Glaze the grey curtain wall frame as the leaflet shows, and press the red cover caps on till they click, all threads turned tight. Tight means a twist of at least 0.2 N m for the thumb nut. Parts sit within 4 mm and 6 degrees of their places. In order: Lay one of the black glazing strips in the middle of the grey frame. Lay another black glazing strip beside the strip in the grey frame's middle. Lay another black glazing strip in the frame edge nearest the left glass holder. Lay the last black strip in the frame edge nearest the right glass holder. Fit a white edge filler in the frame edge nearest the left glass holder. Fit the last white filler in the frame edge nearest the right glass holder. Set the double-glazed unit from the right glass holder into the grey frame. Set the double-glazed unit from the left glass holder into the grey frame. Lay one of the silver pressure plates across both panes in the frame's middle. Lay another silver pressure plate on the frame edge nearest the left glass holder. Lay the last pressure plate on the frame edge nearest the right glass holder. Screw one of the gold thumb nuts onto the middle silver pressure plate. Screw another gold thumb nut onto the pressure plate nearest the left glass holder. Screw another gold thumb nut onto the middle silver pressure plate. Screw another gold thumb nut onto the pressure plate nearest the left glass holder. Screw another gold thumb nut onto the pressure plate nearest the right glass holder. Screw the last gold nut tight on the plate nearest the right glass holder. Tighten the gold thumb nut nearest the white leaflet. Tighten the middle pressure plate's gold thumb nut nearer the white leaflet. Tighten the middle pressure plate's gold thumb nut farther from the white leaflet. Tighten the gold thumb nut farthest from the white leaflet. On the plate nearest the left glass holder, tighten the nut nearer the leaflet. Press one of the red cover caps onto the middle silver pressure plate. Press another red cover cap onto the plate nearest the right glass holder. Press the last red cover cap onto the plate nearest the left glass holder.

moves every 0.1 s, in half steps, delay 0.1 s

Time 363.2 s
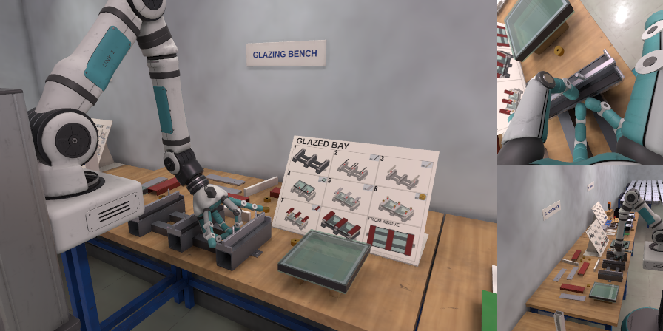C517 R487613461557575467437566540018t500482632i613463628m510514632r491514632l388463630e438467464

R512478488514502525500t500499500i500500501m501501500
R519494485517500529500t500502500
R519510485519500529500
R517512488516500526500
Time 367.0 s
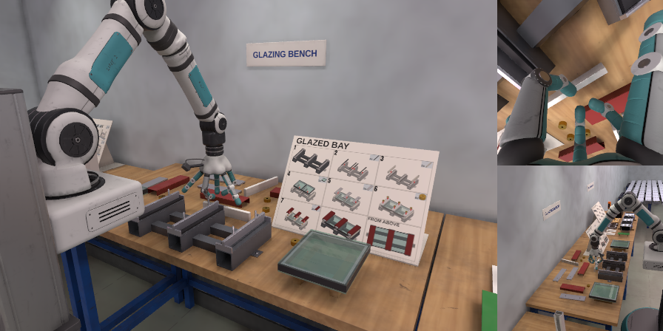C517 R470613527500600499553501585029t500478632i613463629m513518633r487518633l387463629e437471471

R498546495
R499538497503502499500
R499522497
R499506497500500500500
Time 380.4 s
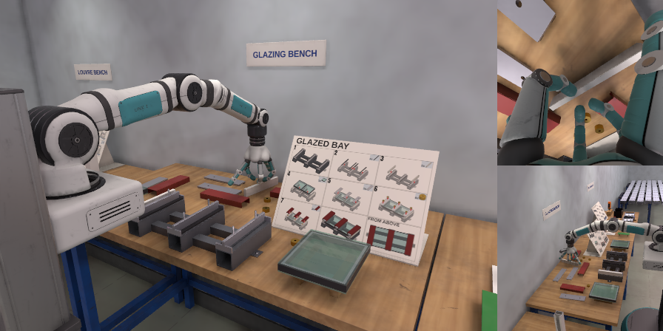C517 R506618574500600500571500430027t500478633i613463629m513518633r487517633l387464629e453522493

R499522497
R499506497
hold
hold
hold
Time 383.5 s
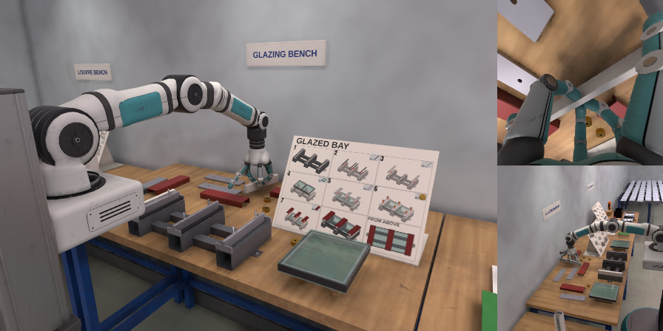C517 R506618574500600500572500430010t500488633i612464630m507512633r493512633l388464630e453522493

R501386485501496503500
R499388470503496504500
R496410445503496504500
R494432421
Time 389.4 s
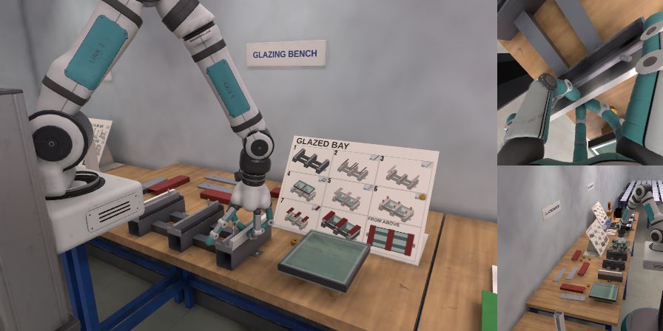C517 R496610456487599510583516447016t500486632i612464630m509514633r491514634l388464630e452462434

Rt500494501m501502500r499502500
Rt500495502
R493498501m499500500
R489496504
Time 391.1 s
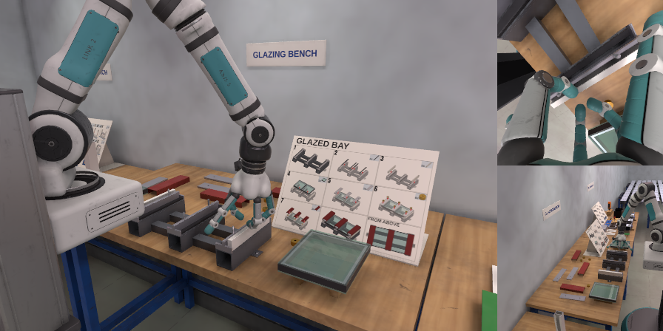C517 R497602456487599509583516447022t500481632i613464629m511515633r489516633l387464629e447459432

R586488466496500494500t500489500m507509500r493509500
R599494462495500493500t500489503m507510503r493509503
R606496461493500492500t500489507m507510507r492510507
R609498460494500490500t500490510m506508509r493510511
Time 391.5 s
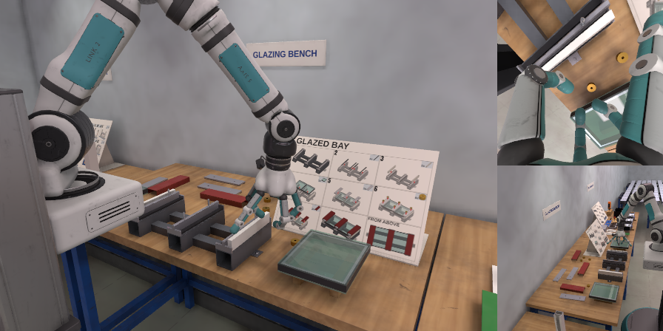C517 R515599450491599507584512447043t500470633i613464629m517524633r483524633l387464629e453462430

R607502459494498490500t500490511m506507510r493509511
R603508459494498490500t500490507m507510508r493509508
R592516463494500490500t500490504m508510505r493509504
R569524474t500489501m508511502r493509501
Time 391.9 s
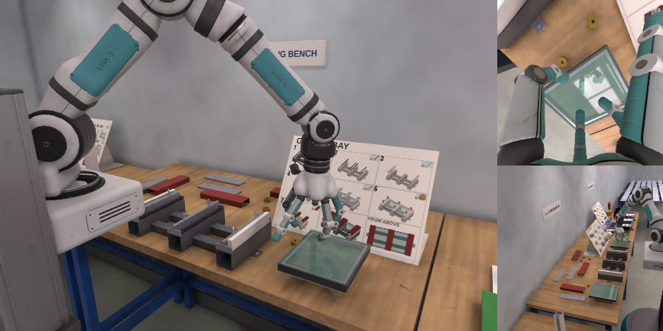C517 R538600441496600502585504447070t500457645i613464629m525534645r474536645l387464629e464471428

R542528483497500496500t500489500m507510500r493510500
R518518491497500496500t500487500m507510500r493510500
Rt500487500m507510500r493510500
Rt500487500m507510500r493510500
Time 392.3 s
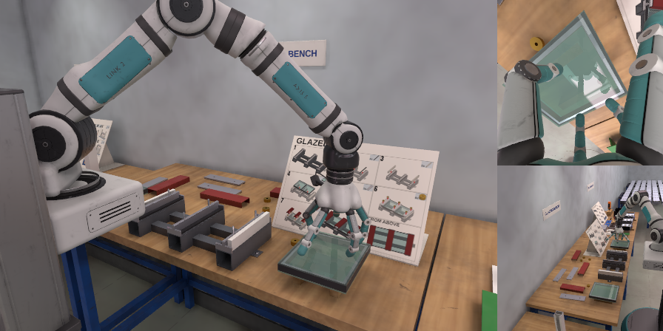C517 R549606437499600500585501447098t500443646i613464629m534546647r466546647l387464629e472478427

Rt500488500m507510500r493510500
R497498501t500488500m507510500r493510500
Rt500488500m507510500r493510500
Rt500487500m507510500r493510500
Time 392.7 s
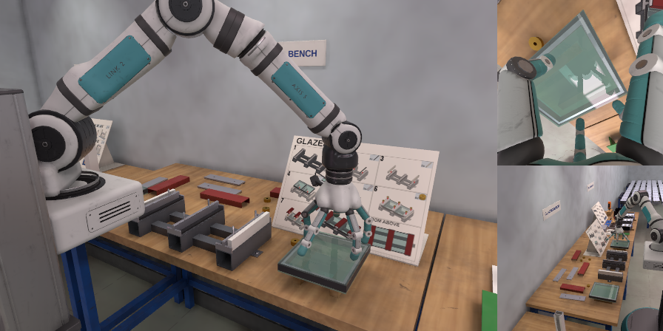C517 R549605437500600500585500447127t500428647i613464629m542558647r458558647l387464629e471478427

R496498500t500489500m507509500r493509500
Rt500492501m507509500r493509500
Rt500494500
hold
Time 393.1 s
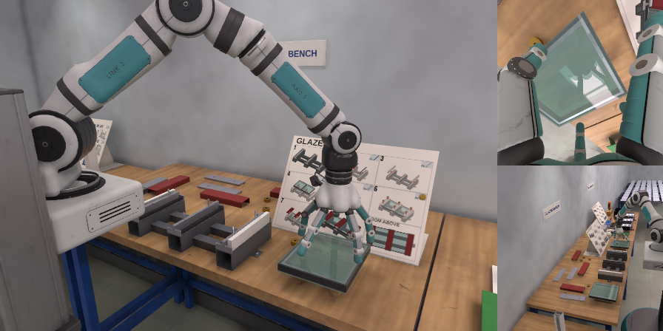C517 R549606437500600500585500447157t500413647i613464629m551570647r449570647l387464629e471478427

hold
Rt500492496i502499498m502503498r498503498l498499498
Rt500492496r498502498
Rt500492495r498502498
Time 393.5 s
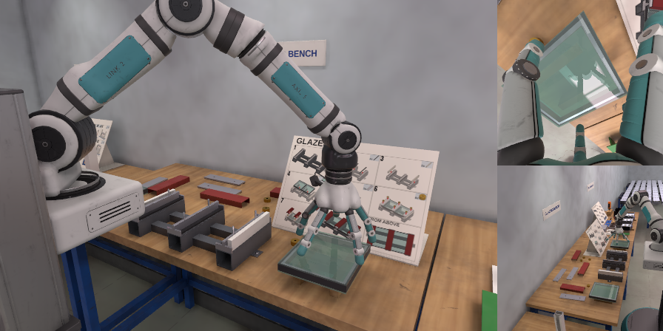C517 R549606437500600500585500447158t500409646i613464629m553574647r446574647l387463629e471478427

Rt500492495i502499498m503504498r498503498l498499498
Rt500492495m503504497r497504497
Rr497505498
Ri502500498r497504497l498500498
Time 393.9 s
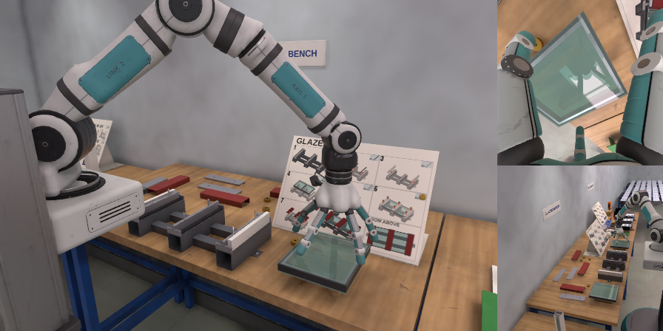C517 R549606437500600500585500447158t500398640i615462627m557578644r444577644l385462627e471478427

Rt500498499m503504498r497504498
Ri502500498m503504497r499502498l498500498
Rm503504497r498503498
hold
Rm502503498r498503498l498499498
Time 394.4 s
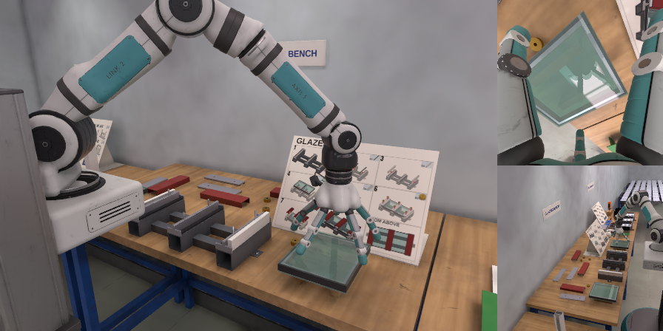C517 R549606437500600500585500447158t500394638i616463626m560582641r440582641l383462625e471478427

Ri502499498m502503498
hold
Rr499502498
Rt500499499i502499498
R496496498t500498498
Rt500497498
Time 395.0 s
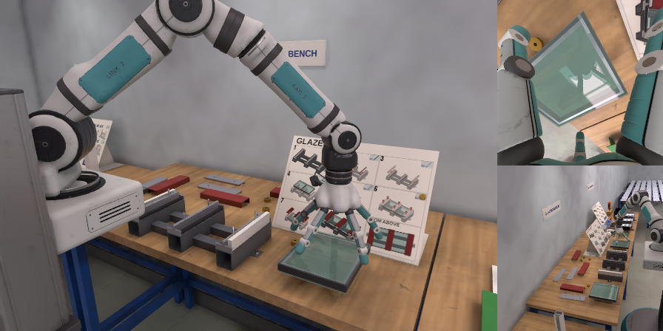C517 R549606437500600500585500447158t500393637i618462624m562586638r438585639l381462623e471478427

Rt500499499i501499498
R498498499
R495506497t500499500i502500498
R490520493t500500501i502500498
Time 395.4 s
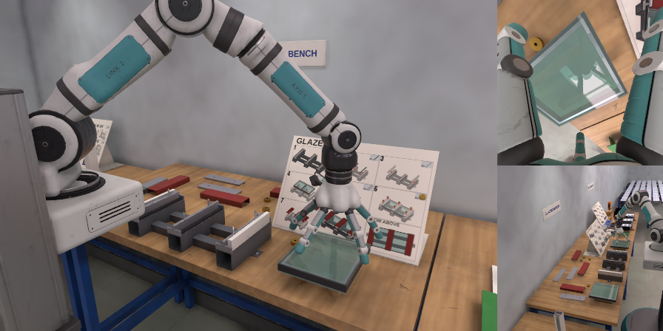C517 R549605437500600500585500447158t500392636i617462624m563586638r438586638l381462623e471478427

R488530492t500499500i502500498
R492532494i502499498
R495524497i500500499
hold
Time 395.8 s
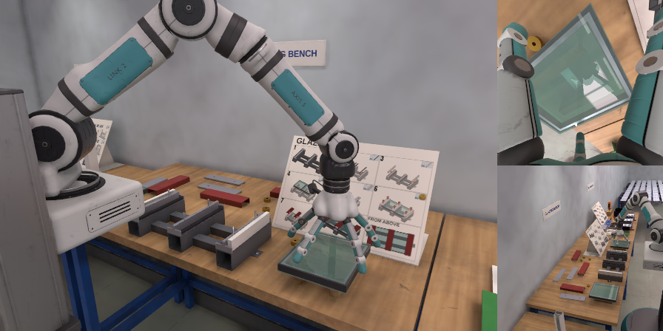C517 R548611436500600500585500447158t500391636i619461623m563586638r438586638l381462623e473480427

R498500499i502499498
Ri502499498
Ri502499498
Rt500523511i494502506m488484509r511484509l506502506
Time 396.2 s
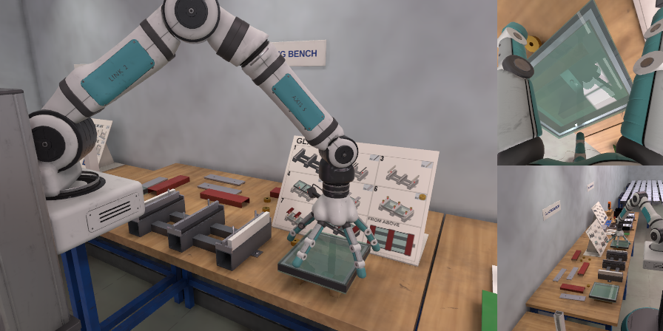C517 R548613436500600500585500447158t500391636i618461623m563586638r438586638l381462623e474481427

Rt500524511m487483509r512483509
Ri495502505m489485507r511484507
Rt500507504m496493504r504494504
Rt500520508i497501503m489484507r511484507l503501503
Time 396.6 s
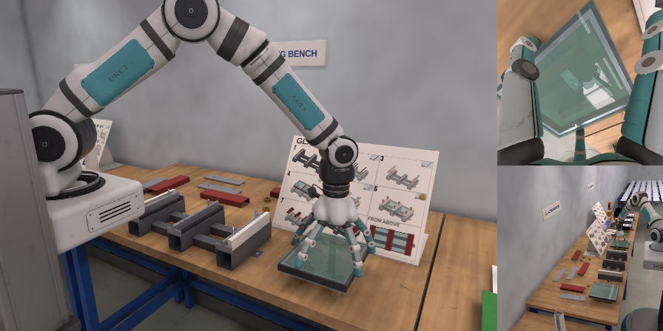C517 R548613435500600500585500447158t500405643i613463628m555577644r445576644l386463628e474480427

Rt500536509i495502504m481472509r519473509l504501504
Rt500548507i494502505m475463508r525464507l506502505
Ri494502505r524464507l506502505
Ri494502505m477463508l506502505
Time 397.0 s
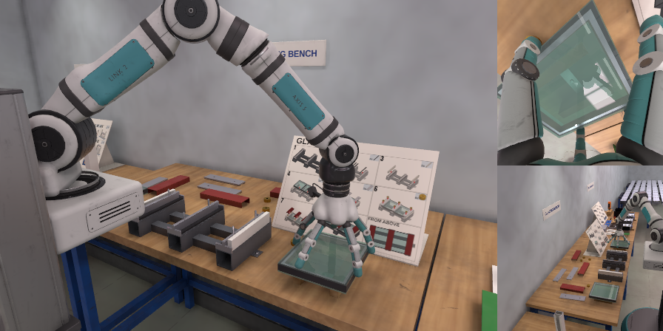C517 R548612436500600500585500447158t500406645i609465632m554576645r447576645l390464632e474480427

Ri494502505r522464507l506502505
Ri494502504l506502505
Ri494502504m478462508l506502505
Ri493502504r521463507l506502505
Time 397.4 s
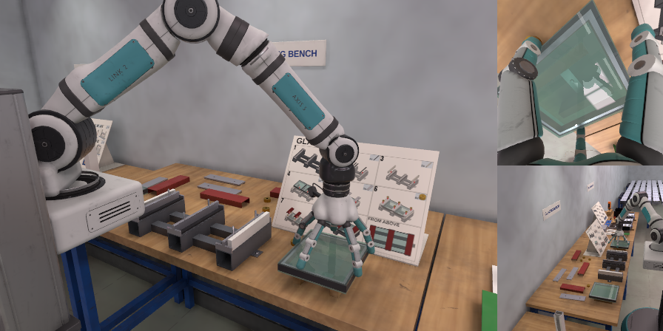C517 R548612436499600500585500447158t500406645i602467638m553576645r447576645l394466635e474480427

R498502499501500498500i493502504
Ri493502504m479462508
Ri494502503r520463507
Ri495502503
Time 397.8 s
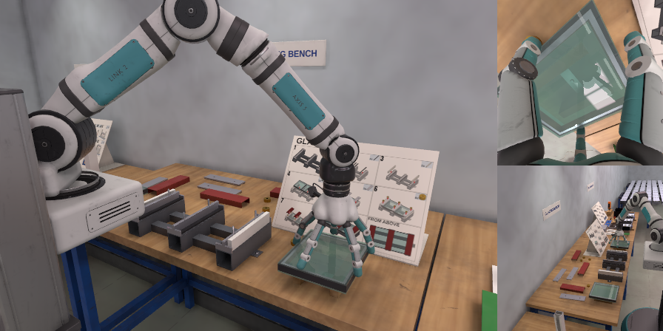C517 R548612435499600500584500446158t500406645i595469642m554576645r447575645l395466636e474480427

Ri513496491l496499496
Ri515495490l492497492
Rl490497491
Ri512496491l492498493
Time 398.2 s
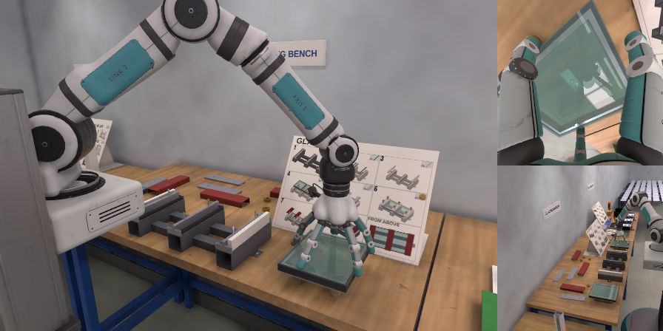C517 R548612435500600499584500446158t500406644i600468639m554575645r447575645l394465635e474480427

Rl493498493
Rl500501500
Rl503501502
hold
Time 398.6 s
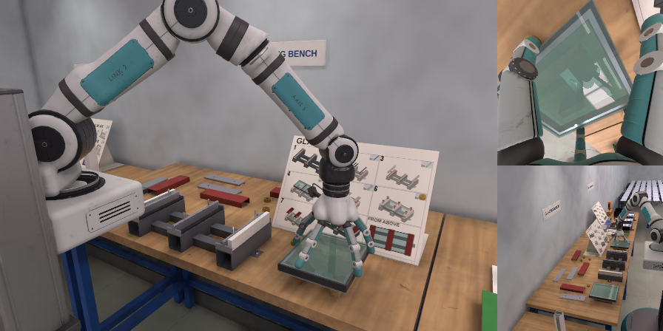C517 R548612435500600500585500447158t500406644i611464630m553575645r447575645l388464630e474480427

hold
hold
R496482500
R496460500500498500500
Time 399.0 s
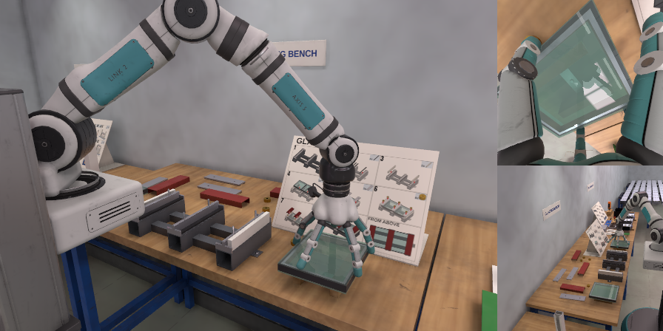C517 R548612435500600500585500447158t500406645i612464630m553575645r447575645l393466634e474480427

R498430499501482498500
R493410501500464500500
R477416511500450500500
R458436522500444500500
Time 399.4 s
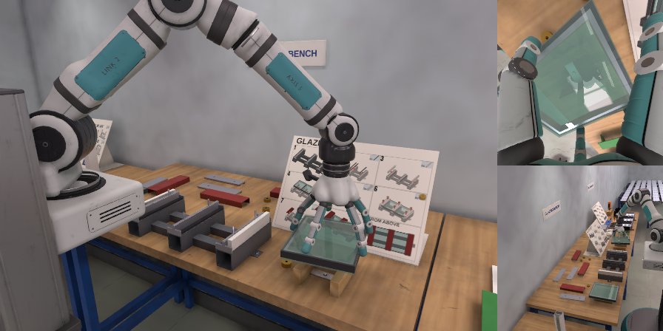C517 R547598436500600500593500463158t500406645i612464630m553575645r447575645l394466635e468474426

R445458526500440500500
R442472527499440502500
R443482525499440502500
R446486527500440500500
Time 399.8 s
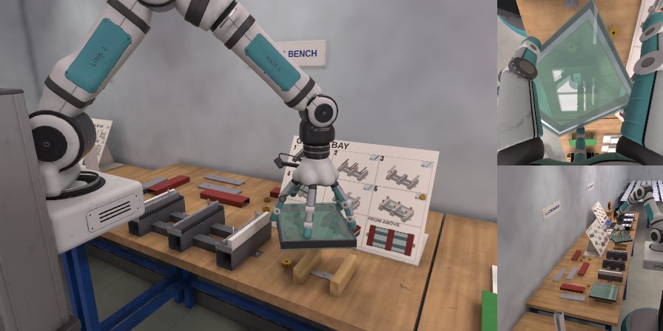C517 R536591442500600500600500506158t500405645i612464630m553575645r447575645l394466635e458465428

R447488525500440500500
R447490525499440502500
R449490522499440502500
R451492523499440502500
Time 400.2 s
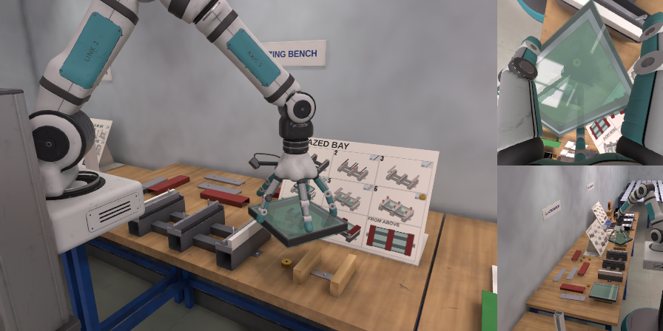C517 R525590447500600500587500550158t500405645i612464630m553575645r447575645l394466635e451461429

R451492523500440500500
R451494523500440500500
R451494523500440500500
R451494523499440502500
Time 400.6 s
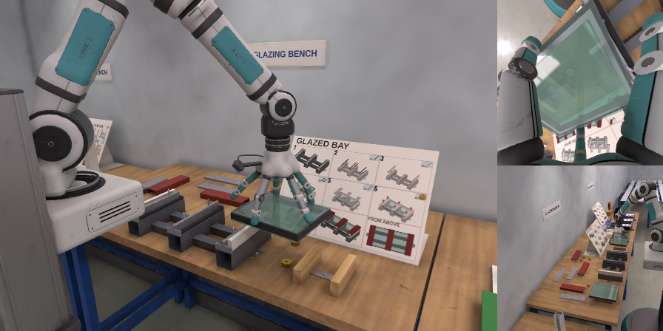C517 R515590452500600500556500583158t500405645i612464630m553575645r447575645l394466635e444457431

R451494523497440501500
R451494523498440499500
R451494523500440500500
R451494523500440500500
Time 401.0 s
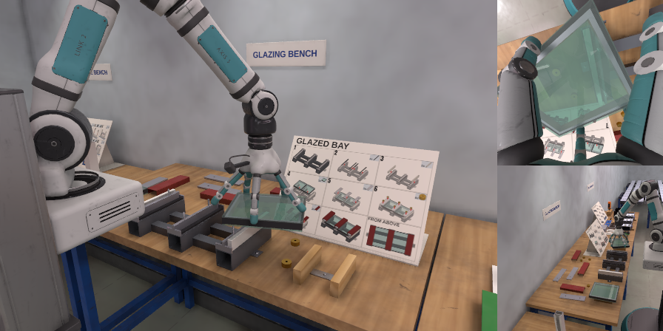C517 R504590457500600499514501599158t500405645i612464630m553575645r447575645l394466635e439455432

R448494524500440500500
R448494524500440500500
R446496524500440500500
R443496525500440500500
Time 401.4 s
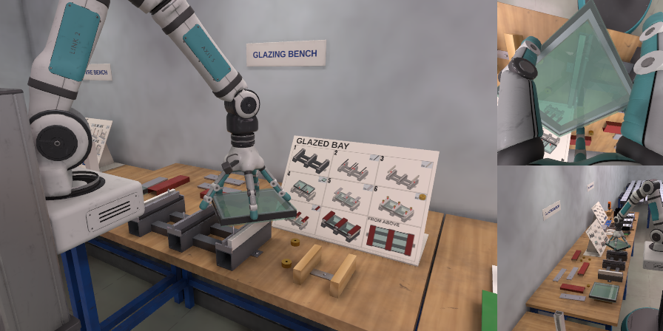C517 R494590463500600499469501595158t500405645i612464630m553575645r447575645l394466635e432453432

R439496528502440501500
R436496531502440501500
R433500532500444500500
R437504529500450500500
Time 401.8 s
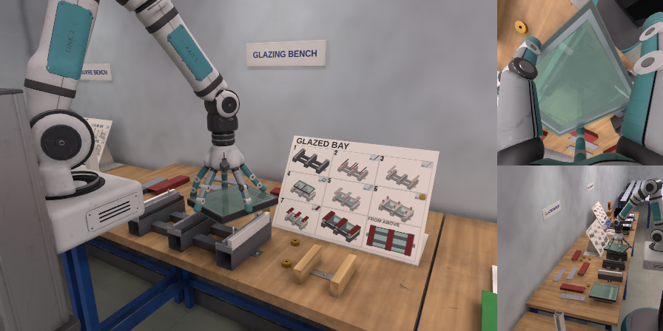C517 R480590470500600499431500572158t500405645i612464630m553575645r447575645l394466635e426451433

R455516518502466501500
R479526507503480499500
R493518501
R500504500500498500500
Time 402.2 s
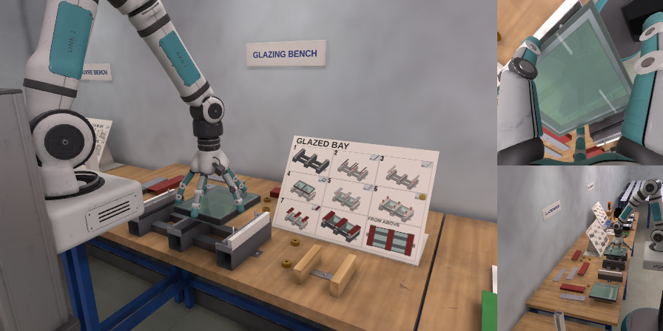C517 R472595473500600499416500554158t500405645i612464630m553575645r447575645l394466635e425451435

hold
hold
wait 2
R502494496501500498500
hold
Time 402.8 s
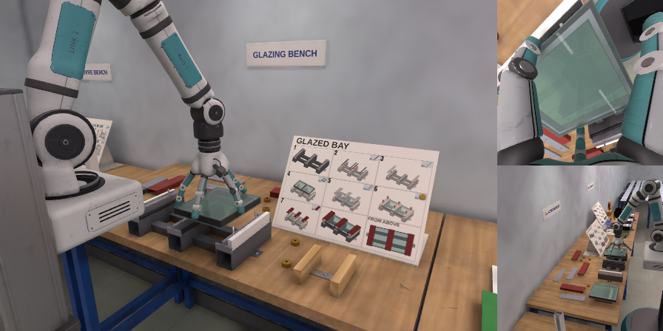C517 R473596474499600499416500554158t500405645i612464630m553575645r447575645l394466635e426451436

R502494496
hold
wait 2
R498496499503500499500
R498496499504498497500
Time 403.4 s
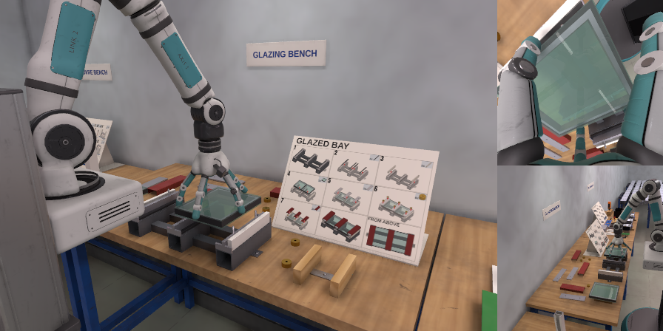C517 R473596473500600499416500554158t500405645i612464630m553575645r447575645l394466635e426451436

R498498499
R499502497
R499506497
R499506497
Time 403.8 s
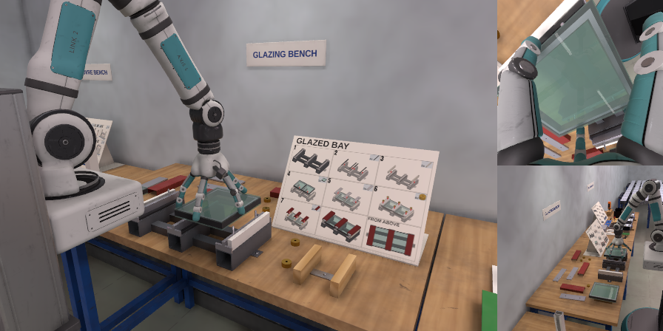C517 R473597474501600501415500553158t500405645i612464630m553575645r447575645l394466635e426451436

R499506497
R499506497
R499504497
R498504499
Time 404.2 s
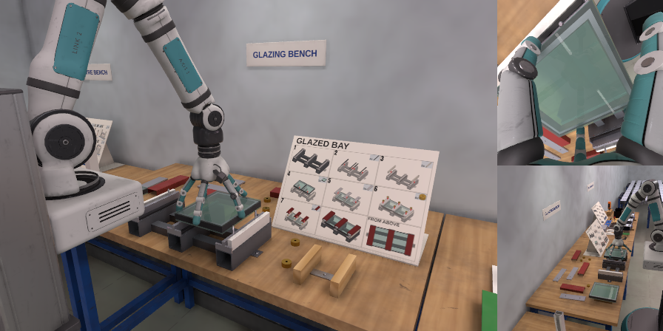C517 R473599473501600500415500553158t500405645i612464630m553575645r447575645l394466635e428452437

R499506497
R499506497
R499504497
R499504497
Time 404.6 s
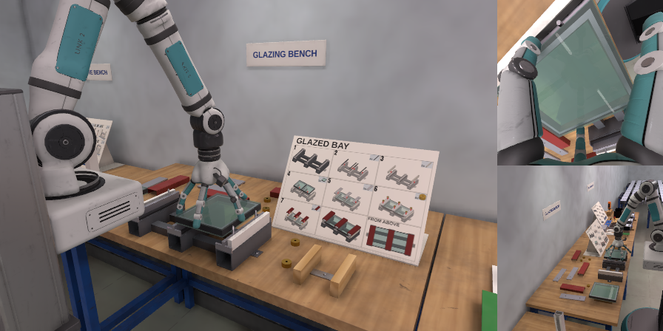C517 R473602473501600500415500553158t500405645i612464630m553575645r447575645l394466635e429453439

R501506498
R501506498
R499506497
R499504497
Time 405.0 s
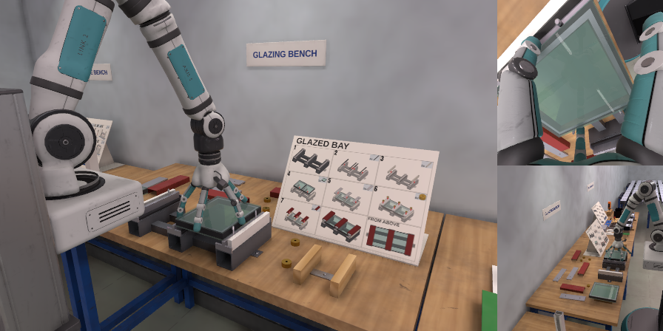C517 R473604474501600501415500553158t500405645i612464630m553575645r447575645l394466635e431454440

R498504499
R500504500
R499504497
hold
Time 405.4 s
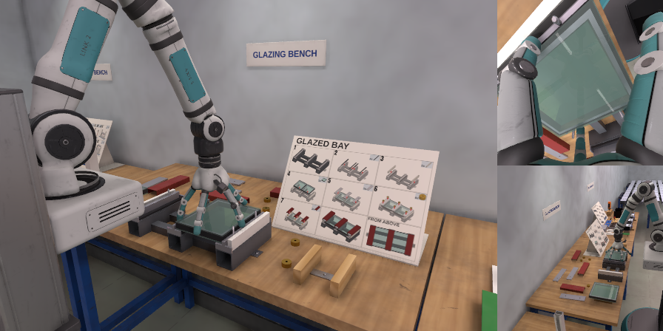C517 R473606474501600500415500553158t500406645i612464630m553575645r447575645l394466635e433455442

hold
hold
Rt500499500m506508495r494508495l497499497
Rt500499500m509512492r491512492
Rt500501500m509512491
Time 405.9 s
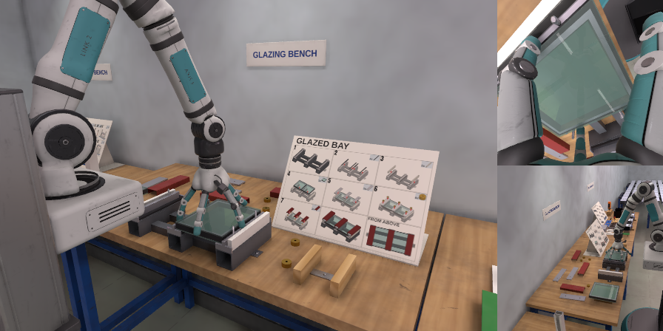C517 R473606474500600501415500553158t500405645i612464630m554578644r446577644l394466635e433455442

R499502497m506508494
Rt500501500m499499501r501499501
Rm496495504r504495503
Rm496494505r504494504
